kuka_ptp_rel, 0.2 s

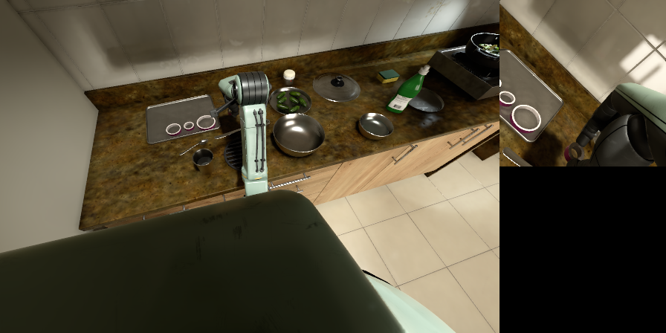R joints -82 33 119 10 -102 -13, 117 615 1043, 5 24 -97, -16 96 22, 10, tips 21 35 149, 21 75 150, 8 53 80, -13 50 71. Torso joints 560. Base. Head 76 58. Camera 47 67 1526, 13 51 -85, 97 -24 0

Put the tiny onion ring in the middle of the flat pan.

PTP_REL {A1 4.35, A2 -0.10, A3 3.64, A4 0.36, A5 -1.99, A6 0.07}
GRIP(0.0)
